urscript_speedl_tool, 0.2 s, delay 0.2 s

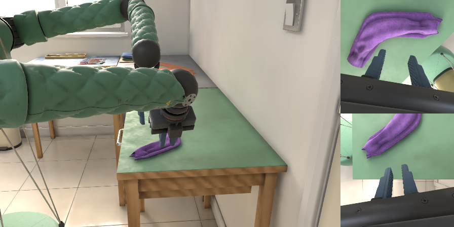R -9 359 736, -13 87 48, 96 0 27, 19. L -65 348 880, 3 100 2, -90 3 -44, 44. Base. Camera 1220, 0 35 94, 100 0 0

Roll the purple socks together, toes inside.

speedl(in_tool([-0.001, -0.006, 0.018, 0.18, 0.16, -0.32]), a=5) # right
rq_move(212) # right
speedl(in_tool([0.046, 0.061, 0.019, 0.06, -0.01, -0.19]), a=5) # left
rq_move(152) # left
set_base([0.000, 0.000, 0.00])
